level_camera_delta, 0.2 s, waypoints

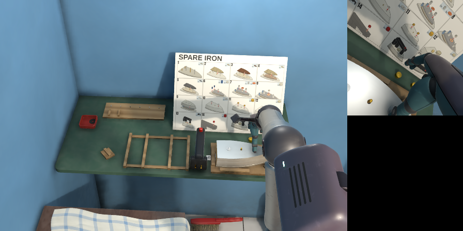R 291 1099 1086, 0 100 0, 6 0 100, 96, tips 15 -14 122, 24 106 124, 6 107 126, -10 40 66, -21 39 60. Base. Camera 2014, 0 67 74, 100 0 0

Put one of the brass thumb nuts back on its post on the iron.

R508491493500500500500t500502501i500500500m500501500r500500500l500500500
